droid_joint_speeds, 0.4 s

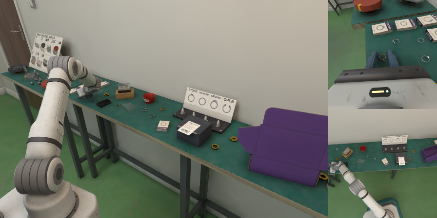R joints -27 51 78 -97 -37 -111, 692 468 818, 24 79 -56, 96 -29 0, 33. Torso joints 352. Base. Camera -222 -592 1442, 77 41 -50, 45 -89 -3

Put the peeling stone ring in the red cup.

[0.00, 0.02, -0.01, 0.02, 0.00, -0.02, 0.70, 0.000, 0.000, 0.000, 0.000]
